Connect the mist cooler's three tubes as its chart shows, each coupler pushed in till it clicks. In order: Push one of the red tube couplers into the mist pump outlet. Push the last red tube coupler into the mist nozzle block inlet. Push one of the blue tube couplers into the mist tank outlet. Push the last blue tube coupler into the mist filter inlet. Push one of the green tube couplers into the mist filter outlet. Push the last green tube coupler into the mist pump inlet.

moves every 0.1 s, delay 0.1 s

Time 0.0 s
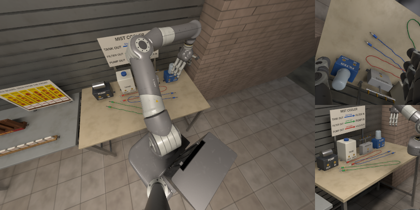C558 R551643429500600500427500432152t500408676i530590678m500590678r470590678e480567360

hold
Ri500503499r500503499
Ri500513494r500513494
Ri500520490r500520490
Ri500528483r500528483
Ri500521485r500521485
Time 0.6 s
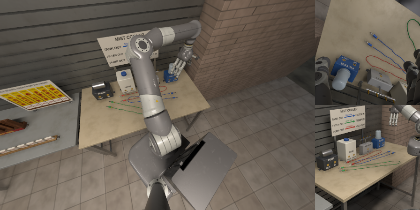C558 R551643429500600500427500432152t500408676i530606671m500590678r470606671e480567360

Ri500511491r500511491
Ri500505496r500505496
hold
Rt500501500i500507494m500499500r500507494
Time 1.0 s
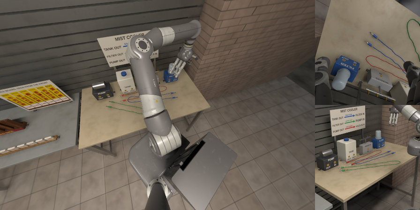C558 R551643429500600500427500432152t500407676i530619662m500590678r470619662e480567360

R495500499500495500500t500509500m500491500
R487500498500488500500t500512500m500488500
R475500497500479500500t500511499m500489499
R465501495501470501500t500509499m500490499
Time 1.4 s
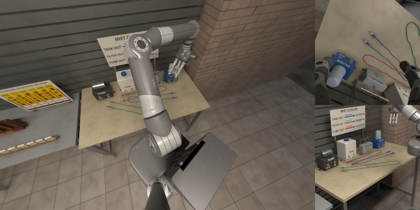C558 R547643428500600500437500423139t500417677i530624657m500579679r470624657e479565359

R457501494501463501500t500507500m500489500
R454501493500459501500t500507500m500488500
R452501493499457501500t500507500m500488500
R452501494499457501500t500507500m500488500
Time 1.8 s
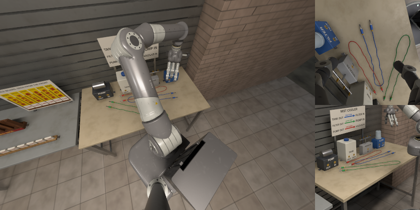C558 R525644425498600500499500400114t500427676i530625657m500564678r470625657e472554346

R452501494500457501500t500508500m500488500
R452501493500457501500t500508500m500488500
R453501491499458501500t500509499m500488497
R455502489499458501500t500509500m500488492
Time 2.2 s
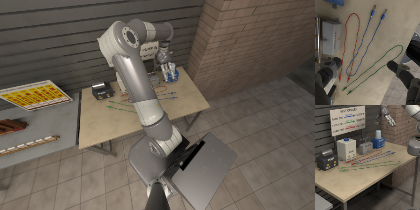C558 R504645422498600498562500421090t500435676i530625657m500549677r470625657e470546336

R457502485499457501500t500510500m500487486
R460501482499458501500t500510500m500488485
R460501480499458501500t500510500m500489490
R461501479498457500500t500509498m500490496
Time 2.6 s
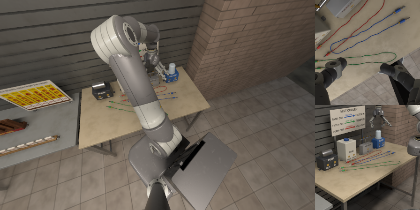C558 R485645414499600496597500477063t500446676i530625657m500533661r470625657e471540327

R461501478498457500500t500512490m500490499
R460501478499458500500t500512487m500495500
R461502478499458500500t500511485m500495500
R462502477498457500500t500511489
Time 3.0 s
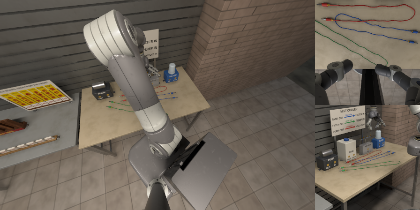C558 R470646406502600495594500535041t500460666i530625657m500525660r470625657e472536321

R464501476499457500500t500509494
R466501474499458500500t500507498
R469501471499458499500t500505501m500499500
R472501470499458499500t500507501
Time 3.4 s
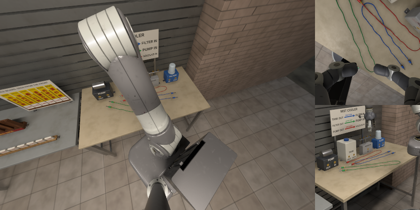C558 R454647395507600496552500586028t500470657i530625657m500522660r470625657e474533314

R474502469499458499500t500504499i500499500m500496498r500499500
R475502468499457499500t500507497i500497503m500488495r500497503
R474501468500457499500t500501499i500500499m500497499r500500499
R474501468500458499500t500505498i500496504m500494497r500496504
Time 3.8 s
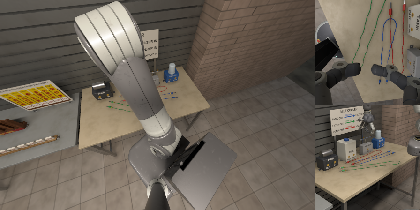C558 R442647381510600502487500599015t500476656i530623658m500515657r470624658e478529307

R476501467500458499500t500500502i500502498m500507503r500501499
R477502468500457500500r500505496
R479502467500457500500r500504496
R482501466500458499500i500504496
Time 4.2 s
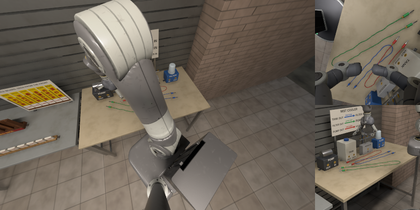C558 R430648364507599509422500563020t500477658i530621660m500520660r470624658e484526299

R485501466500458499500r500501499
R488501466501457500500i500503497
R490502465501457500500i500503497r500505496
R491501465500458500500
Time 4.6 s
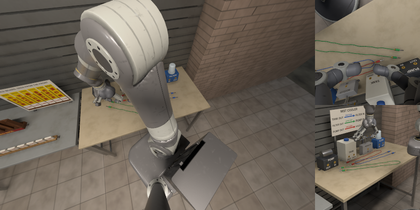C558 R425649351501599513400500509021t500476658i530621660m500521660r470622659e488524294

R491501465500458500500i500503497r500501498
R491502466500457501500
R491502467500459501500
R491501470500463500500i500503497r500501500
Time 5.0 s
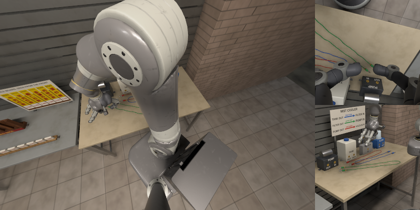C558 R420649335492599512416500446021t500476658i530620661m500521660r470624657e495523290

R493501476500470500500r500500501
R495501483500478501500i500503497r500500501
R498500490499488501500i500503497
R499500496499496500500i500503497
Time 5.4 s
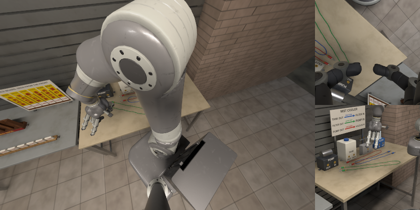C558 R418650326488599509445500416021t500476658i530618663m500521660r470625657e498522288

Ri500503497r500501499
R500500501i500504496
hold
Ri500506495 B501500497
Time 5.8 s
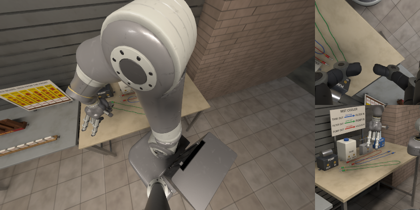C558 R417650325488599508447500415021t500476658i530615665m500521660r470623658e498522287

B504500488
B508500475
Ri500505496 B513500463
R500500502i500505496 B516499453
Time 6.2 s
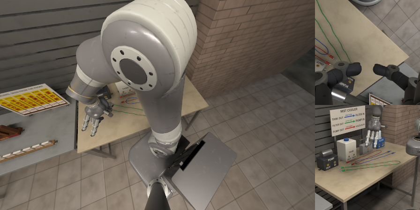C557 R417650325488599508446500416021t500476658i530618663m500521660r470623658e498522287

Ri500505496 B519499443
Ri500504496 B522499436
Ri500503497 B524499431
R500501501 B525498427
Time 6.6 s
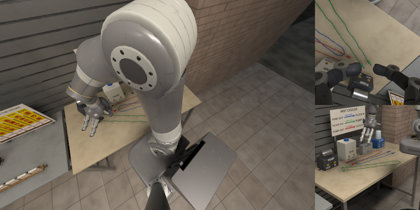C557 R417650325488599508446500416021t500476658i530623659m500521660r470623658e499522286

R501500501 B525498425
B525498427
B524498429
B523498433
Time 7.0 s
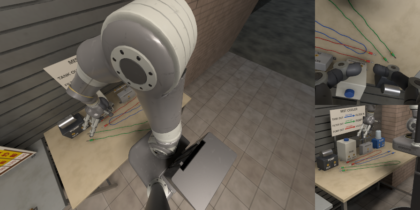C558 R418650326488599508446500416021t500476658i530625657m500521660r470623658e499522286

R500500500 B521499439
B519499448
B515499456
R500500499 B511499466
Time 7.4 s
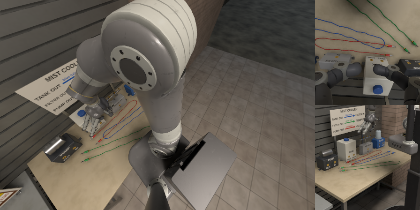C558 R418650325488599507446500416021t500476658i530625657m500521660r470623658e498522287

B507499478
B503499490
R500500498
hold
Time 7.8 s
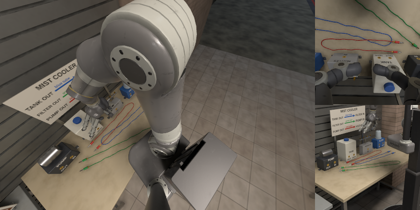C558 R418650325488599507446500416021t500476658i530625657m500521660r470623658e498522287

hold
hold
R495508496500494499500 B500500500
R489518491499487499500
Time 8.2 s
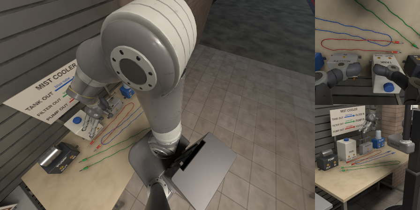C558 R417650325488599508447500415021t500476658i530625657m500521660r470623658e498522287

R481530485499479498500
R475539481499472498500
R471545478499467497500
R469548476500465497500
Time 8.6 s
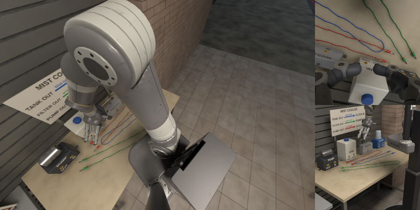C558 R406668316491600501488500401021t500476658i530625657m500521660r470623658e477527295

R469549475500465498500
R469549475500464498500
R468549475501464498500
R468549475501465498500
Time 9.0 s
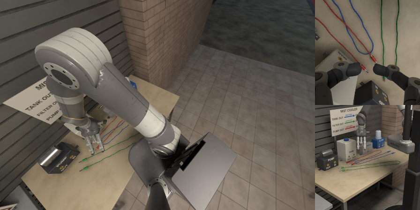C558 R393690305496600498542500409021t500476658i530625657m500521660r470623658e453541302

R471546476501467498500
R474541479502470499500
R480530484502478500500e472527492
R487519489501486500500e483517493
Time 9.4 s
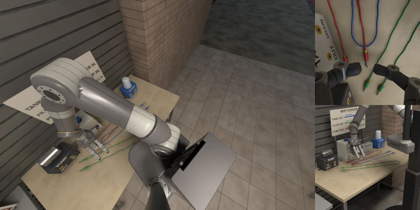C558 R382708296501600500576499436021t500476658i530625657m500521660r470623658e436556302

R494509495501492501500
hold
hold
hold
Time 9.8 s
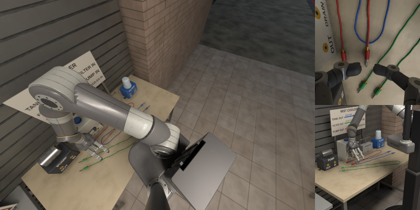C558 R380710295500600500581500441021t500476658i530625657m500521660r470623658e434558301

R502508502
R504518504
R505528507499501500500
R506533508
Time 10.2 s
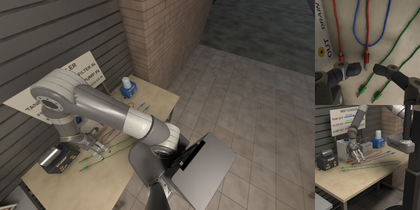C557 R381717297500600500581500441021t500476658i530625657m500521660r470623658e431563302

R505532506
R502526502
R500518500
R500511500
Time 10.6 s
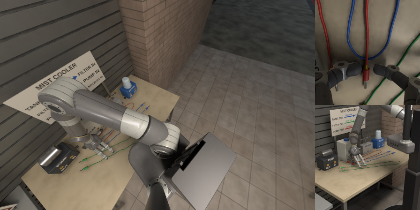C558 R383729298500600500580500440021t500476658i530625657m500521660r470623658e426570303

R500505500
Rt500504500m500496500
hold
Rm500496501
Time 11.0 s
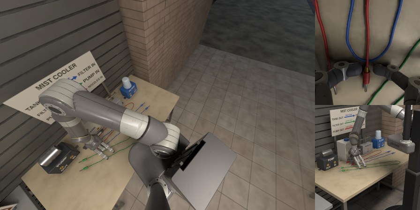C558 R382730298500600500580500440016t500479657i530625657m500518659r470624658e425572303

Rt500503501m500496501
Rt500503501m500496501
R501503500m500496501
Rt500503501m500496501
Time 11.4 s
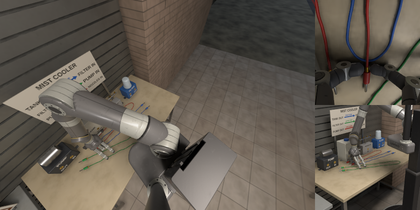C558 R382730298500600500580500440009t500482657i530625657m500514659r470624658e425572303

Rt500503501m500496501
Rt500499500m500499500r500501499
Rt500502499i500497502m500497498r500499500
Rt500503498i500493506m500494497r500496504
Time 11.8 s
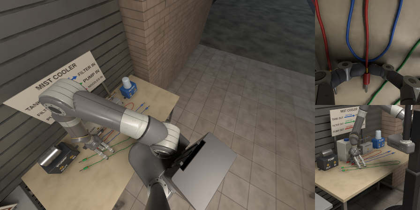C558 R382730298500600500580500440005t500483657i530624658m500511659r470623658e425572303

Rt500504498i500493506m500493497r500492507
Rt500504499i500492506r500490508
R500501500i500492506
R499500501i500492506r500491507
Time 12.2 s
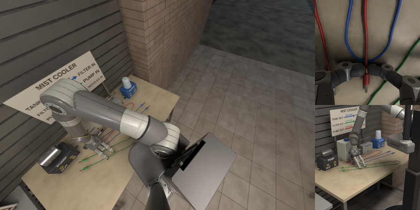C558 R383730298501600499580499440002t500484656i530619661m500510658r470620661e425572304

R499499501t500504499i500492506r500492506
R499498501i500492506m500494497r500492506
R499496502
R499494502i500492505m500493497r500492506
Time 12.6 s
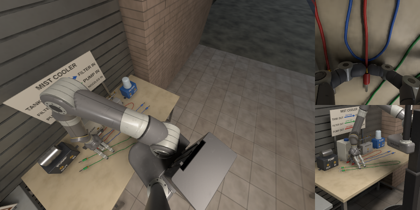C558 R383729298501600499580498440002t500485657i530614665m500510659r470616665e425572304

R499490501i500492505r500492505
R500486500t500503499i500492505m500495498r500494504
R500483500t500502500i500492505m500497499r500499501
R500483500i500496502r500500499
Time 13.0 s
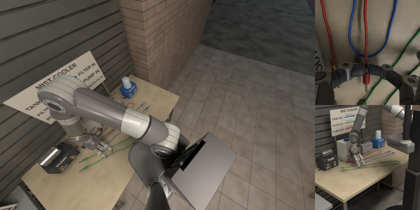C558 R382723298500600500580500440002t500484658i530604672m500510660r470607671e428567304

R500489500i500500499r500503498
Ri500504498
Ri500504498r500500499
R500500500i500503498r500501499
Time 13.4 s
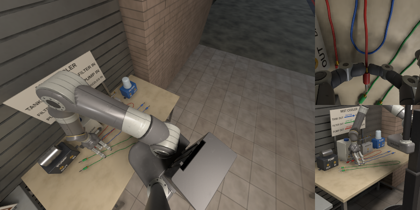C558 R383721298500600500580500440002t500484658i530605671m500510660r470610669e430565304

R500498499t500503498m500495497r500500499
R498494494500504500500t500505498i500497502m500493497r500495503
R496488486500510500500i500494504m500493496r500492505e502492484
R492480476500517500500i500493504m500492496r500492505e504487475
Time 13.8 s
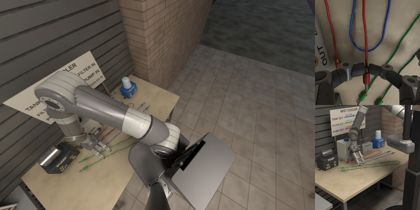C558 R382718295500600499576500435001t500485658i530604672m500510660r470605671e430563300

R490476468500522500500t500506497i500494503m500491495r500493504
R488480461500527500500t500507496i500496502m500489494
R486488457500531499500t500508496i500496502m500488493r500497501
R485495454500532500500t500509495m500486492r500497501
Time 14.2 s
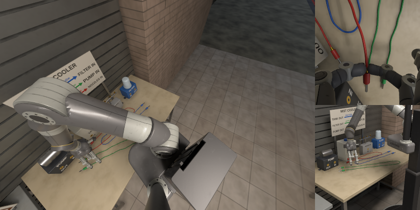C558 R377710281500600499549500413001t500485658i530598675m500509660r470599675e432559290

R485499453500532500500m500485491r500497501
R486500454500532500500t500509495
R486500455500532500500i500499500r500498501
R486502455500532500500e500513457
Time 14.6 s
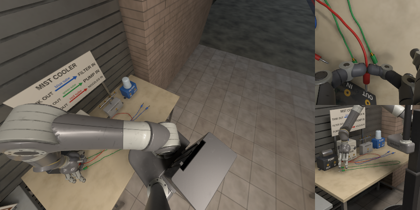C558 R370709260500600500501500400000t500486658i530596676m500509660r470596676e430561273

R486503456500531501500
R488506461500527501500
R489508470500522501500
R488512483500515500500
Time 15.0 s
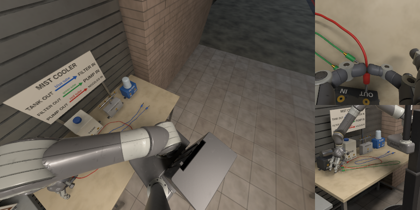C558 R364712241499600500454500411000t500486658i530595676m500509660r470595676e430569252

R486515494500508500500
R486515501500504501500
R489513506t500508496i500499500m500487493
R494507505t500507496m500489494
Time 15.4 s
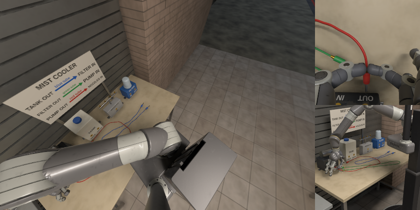C558 R359717240499600501446500416000t500486658i530595676m500509660r470594676e427576250

Rt500504498i500499501m500493497r500499500
Rm500493496
hold
Rm500492496r500501500
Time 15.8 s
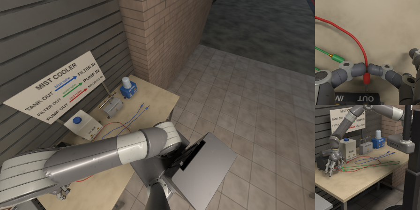C558 R358719240499600501447500416001t500485658i530594677m500510660r470593677e426578251

R499500501
R494500504
R487500508500501501500
R480501513501501502500
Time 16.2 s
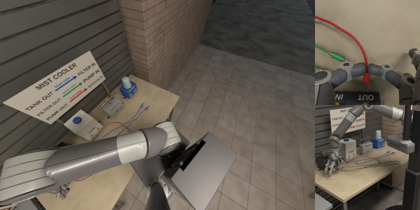C558 R355719242498600501446500416001t500485658i530594677m500510660r470595677e425579252

R478501514501500502500
R480500512
R483499511500501501500
R488500508
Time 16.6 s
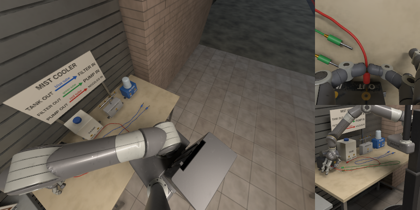C558 R346719248496600502445500416001t500485658i530594677m500510660r470595677e421584255

R491500505501499501500
R494500504501497502500
R496499503502496504500
R498499502
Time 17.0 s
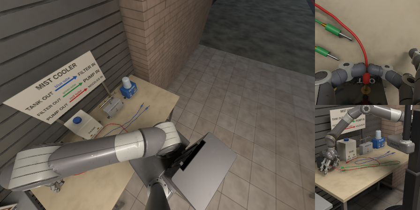C558 R342719250493600503449499414001t500485658i530594677m500510660r470595677e421585256

hold
hold
R500500500
R499499500500499500500t500506497i500501499m500491495
